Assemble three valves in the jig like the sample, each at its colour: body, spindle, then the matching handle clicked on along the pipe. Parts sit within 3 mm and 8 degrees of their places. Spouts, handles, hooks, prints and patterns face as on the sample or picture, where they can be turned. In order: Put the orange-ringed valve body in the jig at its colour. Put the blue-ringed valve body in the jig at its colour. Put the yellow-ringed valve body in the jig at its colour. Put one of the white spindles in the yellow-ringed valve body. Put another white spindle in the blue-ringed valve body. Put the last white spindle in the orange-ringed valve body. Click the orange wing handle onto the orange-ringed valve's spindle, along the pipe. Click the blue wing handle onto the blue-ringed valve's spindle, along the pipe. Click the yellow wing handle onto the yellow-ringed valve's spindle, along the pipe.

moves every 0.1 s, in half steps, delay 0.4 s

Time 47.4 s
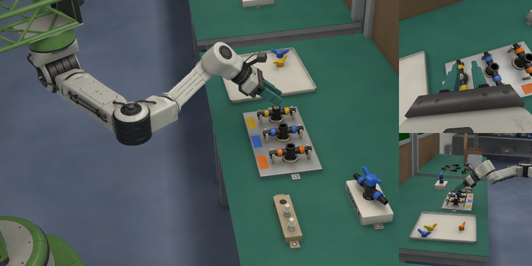C536 R540742614576565496494500400030e434715559

R491494382500518500500
R490498384500518500500
R491500382500520500500
R492502383500520500500
R491502382500518500500
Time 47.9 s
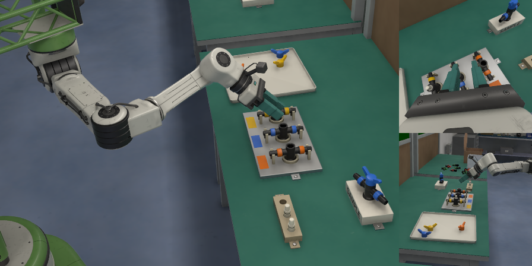C536 R538738584574565482477500403030e422712550

R490504384500516500500
R490506384500518500500
R492512385500520500500
R491518387500522500500e494502495
R490530393499520502500
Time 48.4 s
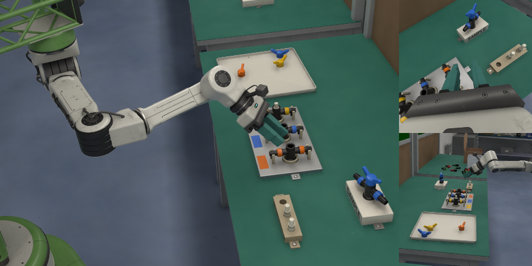C536 R536738552569566471461500408030e414713546

R490538406498516499500
R495544437498510499500
R498540468
R500524491
R499508497
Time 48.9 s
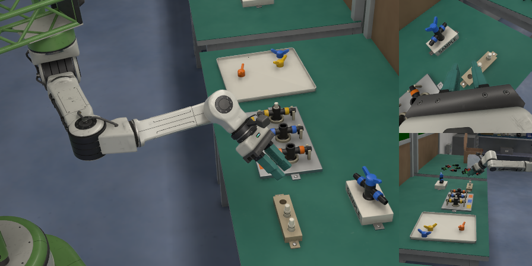C536 R533745524563566459446500416030e411716545

hold
hold
R507508495
R514518489
R516528490
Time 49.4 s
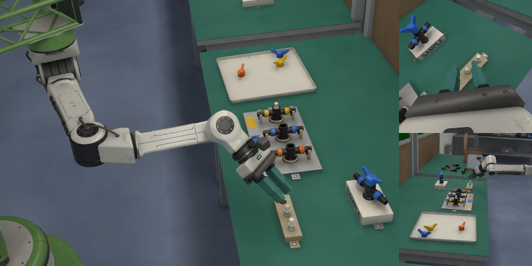C536 R533751520562566458444500417030e411720545

R512528495501500498478
R506526496
R503520499
R500512500
hold
hold
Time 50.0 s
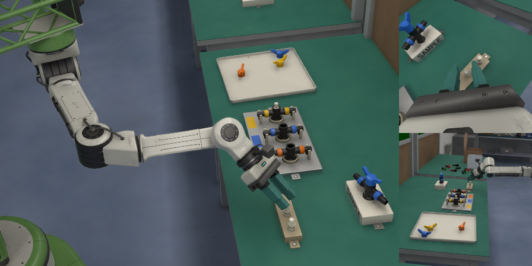C536 R536757518563566458444501417030e414723547

R500500500500500500494
R500500500500500500495
R500496500500500500495
R500484500
R499466502
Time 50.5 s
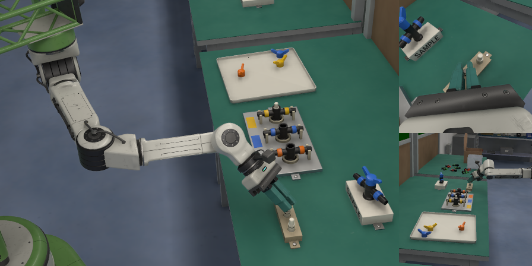C536 R536759518563565458444500417011e414725547

R500450509500498500500
R501440521500496500500
R506442552501490503500
R509452582501484503500
R510468603500480500500e503478499
